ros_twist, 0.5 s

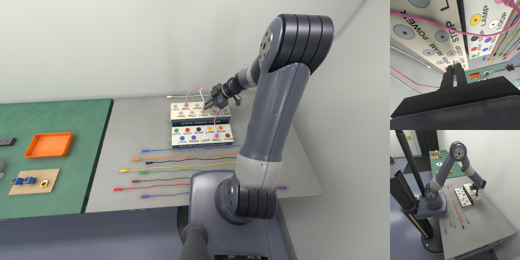R 487 116 145, -4 66 -75, -100 -7 -1, 10. Base. Camera 8 155 740, 49 1 -87, 3 -100 0

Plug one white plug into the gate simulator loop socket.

twist: {linear: {x: 0.002, y: 0.001, z: -0.011}, angular: {x: 0.00, y: 0.00, z: 0.00}}
gripper: {position: 0.000}
cmd_vel: {linear: {x: 0.000, y: 0.000}, angular: {z: 0.000}}
